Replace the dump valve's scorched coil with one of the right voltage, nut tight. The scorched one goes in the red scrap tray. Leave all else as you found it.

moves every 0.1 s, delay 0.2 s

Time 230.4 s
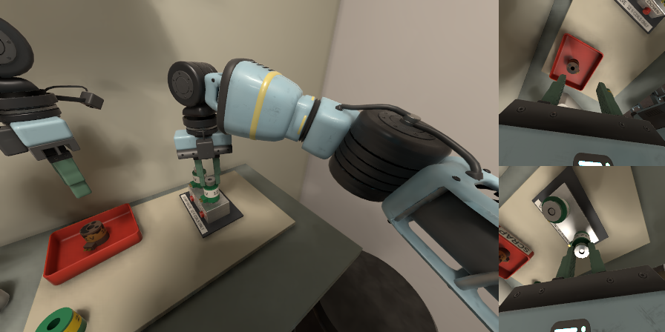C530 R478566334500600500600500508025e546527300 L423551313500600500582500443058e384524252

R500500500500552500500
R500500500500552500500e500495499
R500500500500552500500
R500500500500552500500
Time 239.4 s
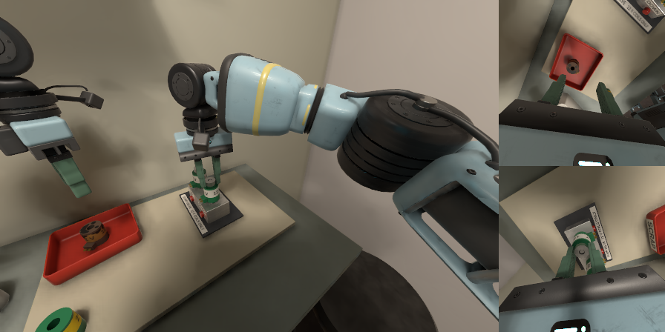C530 R478566334500600500406500466025e546523299 L423551313500600500582500443058e384524252

R500499500500553500500
R500499500500551500500
R500499500500544500500
R499499500500536500500e498495497
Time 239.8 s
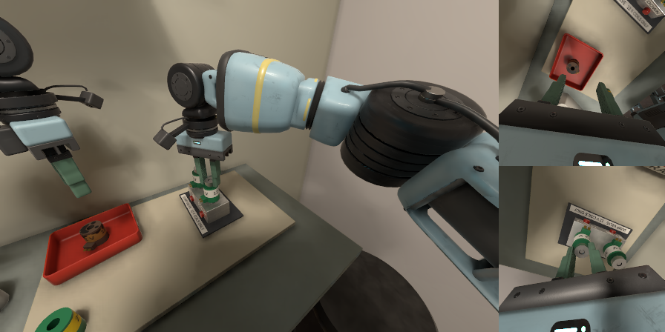C530 R478566334500600501410500543025e546520298 L423551313500600500582500443058e384524252

R499499500500520500500
hold
R500499500500501500500
hold
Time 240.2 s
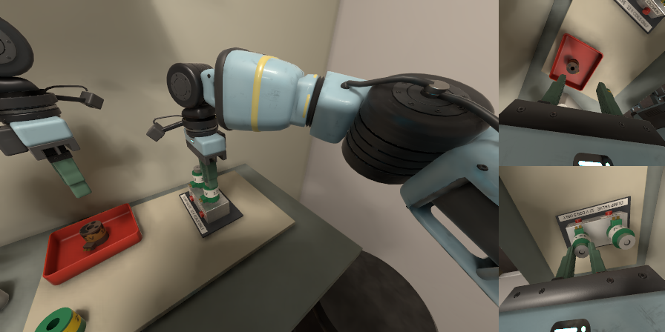C530 R478566334501600500443500582025e546519297 L423551313500600500582500443058e384524252

hold
R499499500500496500510
R499499500500490500500
R500500499500477500500
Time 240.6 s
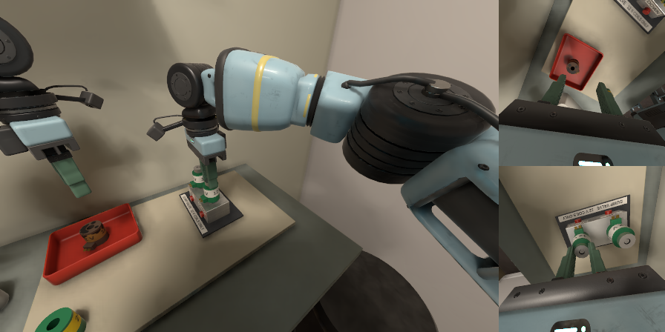C530 R478566334501600500444500583025e546519297 L423551313500600500582500443058e384524252

R501501500500463500500
R501501500500456500500e501503502
R500500500500456500500
R500500500500455500500
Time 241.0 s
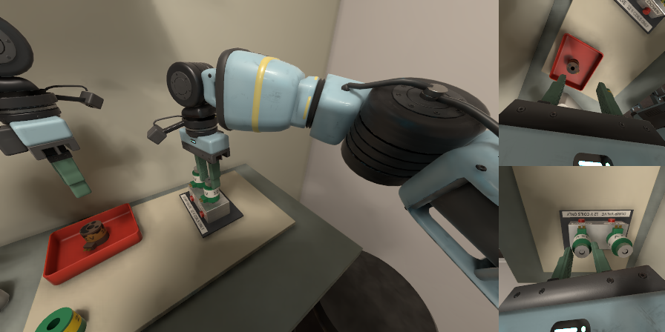C530 R478566334500600501415500552035e546520298 L423551313500600500582500443058e384524252

R500501500500455500500
R500500500500455500500e499501501
R500500500500457500500
R500500500500462500500
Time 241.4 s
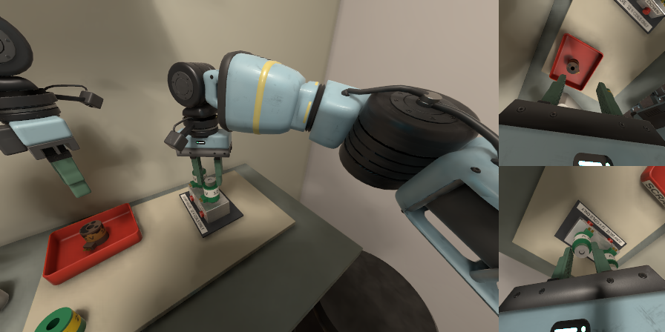C530 R478566334500600501400500495035e547522298 L423551313500600500582500443058e384524252

R500501500500470499500
R500500500500483500500
hold
hold
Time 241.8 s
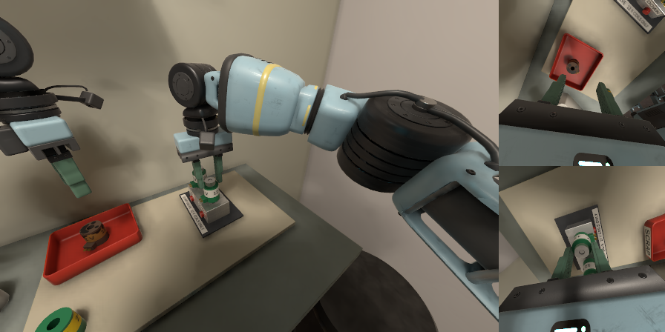C530 R478566334500600500418500443035e546524299 L423551313500600500582500443058e384524252

hold
R500500500500501499481
R500500500500502499500
R500500500500505500500
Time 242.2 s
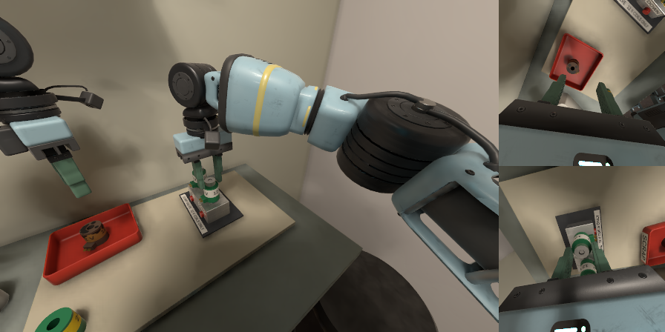C530 R478566334499600500421500439035e547524299 L423551313500600500582500443058e384524252

R500501500500508500500
R500501500500510500500
R500502500500510500500
R500502500500510500500
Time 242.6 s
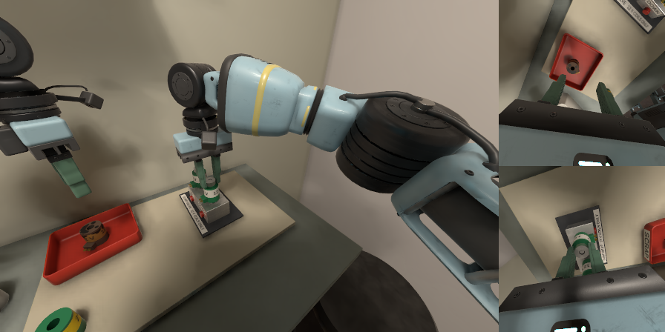C530 R478566334500600500417500445025e546524299 L423551313500600500582500443058e384524252

R500503500500510500500e501497499
R500503500500510500500
R500504500500509500500
R500504500500508500500
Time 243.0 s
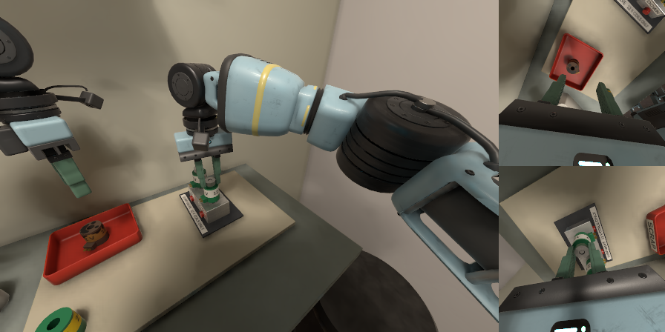C530 R478566334500600500409500458025e546523299 L423551313500600500582500443058e384524252

R500504500500508500500
R500504500500511500500
R500504500500516500500
R500504500500518500500
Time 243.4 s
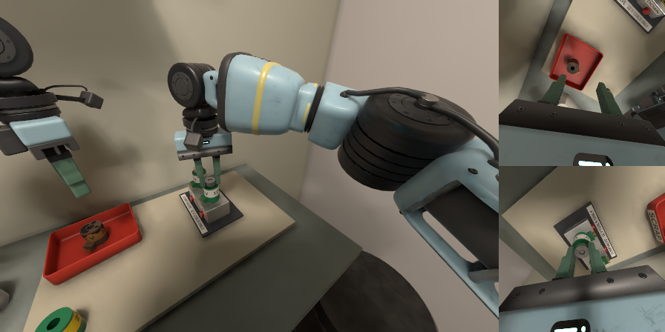C530 R478566334500600500404500472025e546522298 L423551313500600500582500443058e384524252

R500504500500518500500
R500504500500519500500
R500504500500519500500
R500504500500518500500e501497499
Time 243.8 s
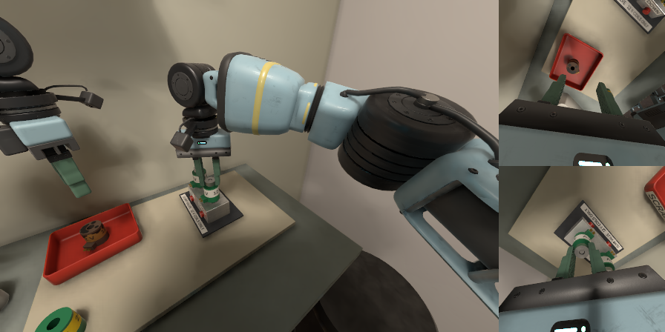C530 R478566334500600500400500495025e546522298 L423551313500600500582500443058e384524252

R500504500500518500500
R500504500500519500500
R500504500500518500500
R500500500500493500500
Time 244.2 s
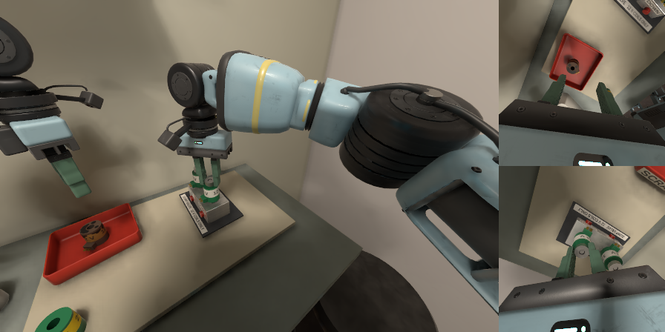C530 R478566334500600500402500522025e546521298 L423551313500600500582500443058e384524252

hold
hold
hold
hold
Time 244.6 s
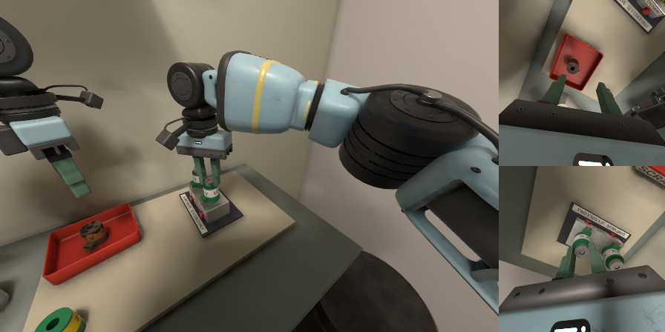C530 R478566334500600500403500524025e546521298 L423551313500600500582500443058e384524252

R500502500500507500500
R500504500500514500500
R500505501500516500500
R500505501500514500500e501498499
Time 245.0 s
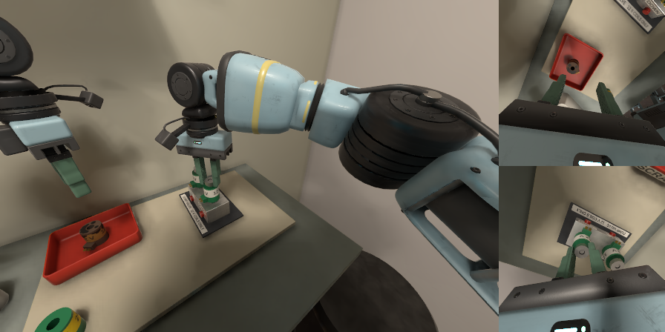C530 R478566334500600500404500529025e546522298 L423551313500600500582500443058e384524252

R500505500500509500500
hold
hold
hold
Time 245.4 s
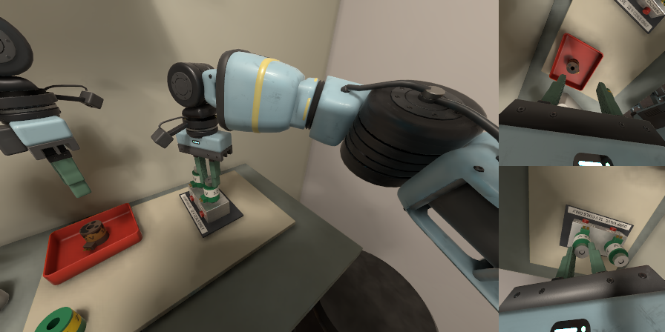C530 R478566334500600500409500542025e546520298 L423551313500600500582500443058e384524252

R500503500
R500501500500502500525
hold
R500500500
hold
R500498500
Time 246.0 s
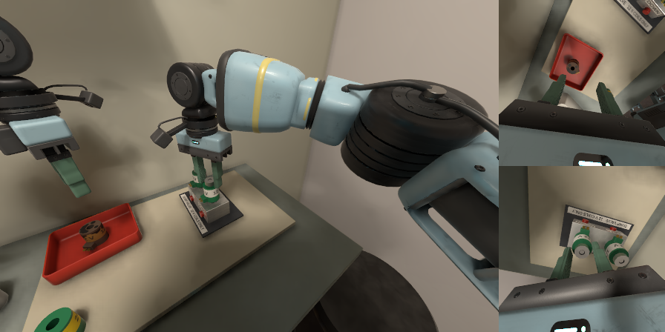C530 R478566334500600500410500543045e546520298 L423551313500600500582500443058e384524252

R500493500
R500484501
R503472502
R509463505500500500530
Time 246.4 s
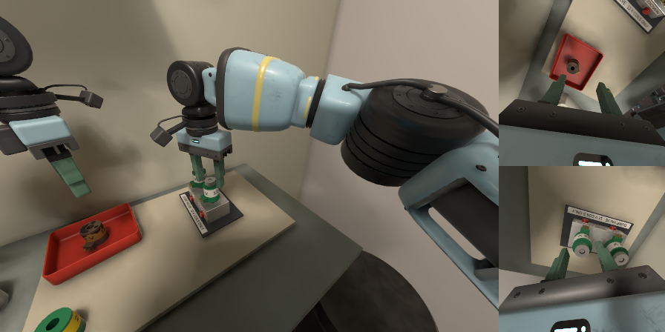C530 R478565334500600500410500544050e546520297 L423551313500600500582500443058e384524252

R521466512
R531473519
R536479523e514491500
R534482521e512492499
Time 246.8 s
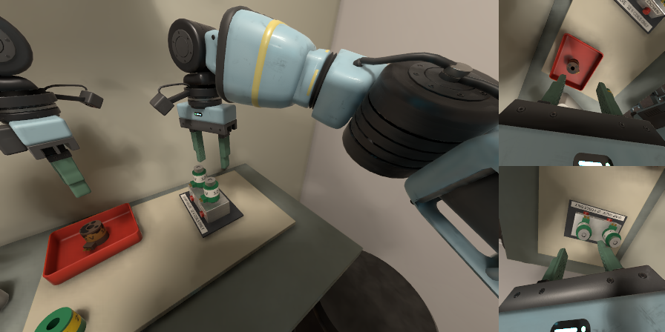C530 R483551337500600500410500544064e545515295 L423551313500600500582500443058e384524252

R526487516
R517493510
R508496505500500500500
hold
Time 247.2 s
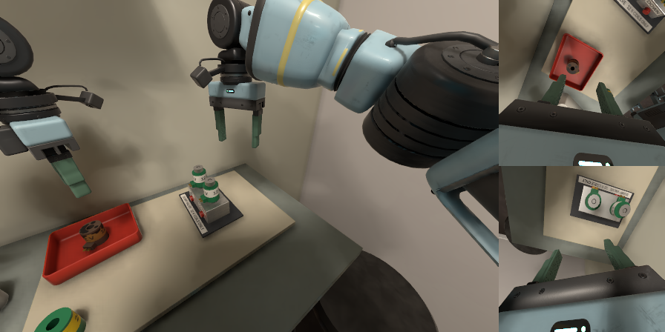C530 R497543345500600500410500544080e550512295 L423551313500600500582500443058e384524252

hold
hold
hold
hold
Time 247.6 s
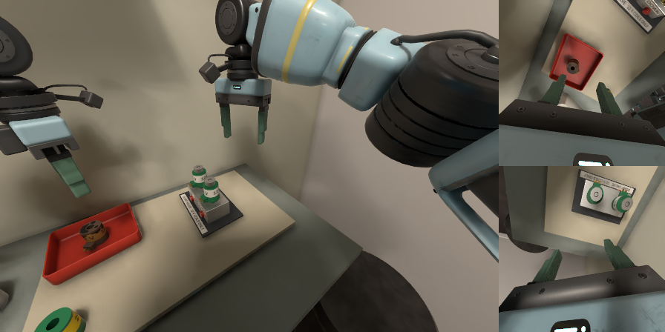C530 R499542346500600500410500544080e551512295 L423551313500600500582500443058e384524252

hold
hold
hold
hold
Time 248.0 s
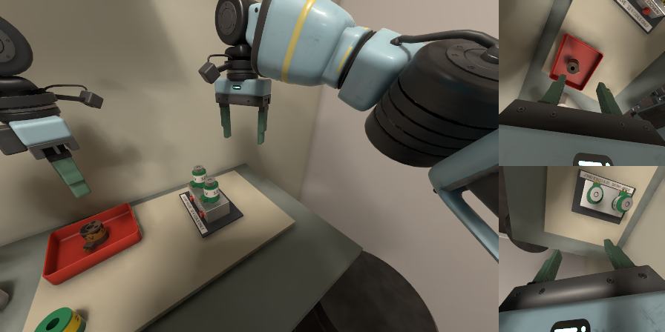C530 R499542346500600500410500544080e551512295 L423551313500600500582500443058e384524252

hold
hold
hold
hold
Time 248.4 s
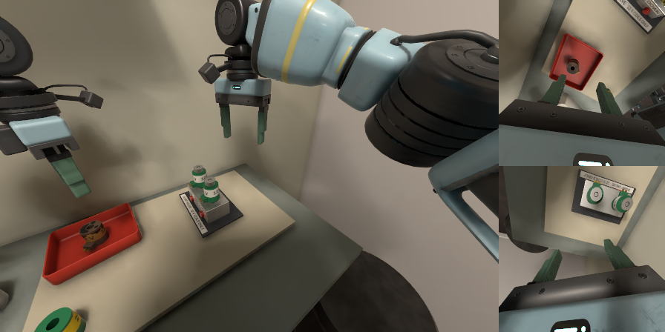C530 R499542346500600500410500544080e551512295 L423551313500600500582500443058e384524252

done
